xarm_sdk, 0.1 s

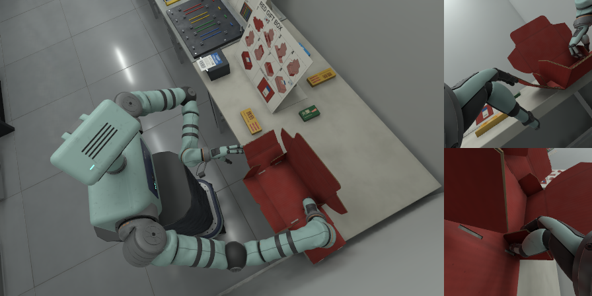R 620 -262 866, 29 0 -96, 14 99 4, 0, tips 13 34 104, 19 43 104, 4 44 104. L 415 21 901, 71 -23 -66, -69 -5 -72, 81, tips 13 11 103, 17 -87 105, 4 -90 105. Base. Camera 350 -337 1859, 1 40 -92, 95 -29 -11
right.set_servo_cartesian([619.8, -261.7, 865.7, 177.9, 16.4, 171.6])
right.set_gripper_position(0)
right.move_thumb(12.8, 33.5, 104.1)
right.move_index(18.5, 43.0, 104.0)
right.move_middle(4.0, 44.0, 103.7)
left.set_servo_cartesian([414.6, 20.9, 901.1, -132.4, -11.1, -97.8])
left.set_gripper_position(850)
left.move_thumb(12.9, 11.1, 103.0)
left.move_index(17.4, -86.9, 104.9)
left.move_middle(3.6, -90.1, 105.3)
base.move(0.0, 0.0, 0.0)

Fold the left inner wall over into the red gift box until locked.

right.set_servo_cartesian([621.1, -263.3, 854.2, 178.2, 16.1, 171.8])
right.set_gripper_position(4)
right.move_thumb(16.3, 54.2, 94.9)
right.move_index(16.6, 31.2, 98.5)
right.move_middle(4.1, 38.6, 101.2)
left.set_servo_cartesian([420.4, -15.9, 911.0, -129.3, -18.2, -99.1])
left.move_thumb(13.4, 11.6, 102.9)
left.move_index(17.8, -90.1, 103.9)
left.move_middle(3.0, -90.0, 105.7)
base.move(0.1, 0.1, 0.0)
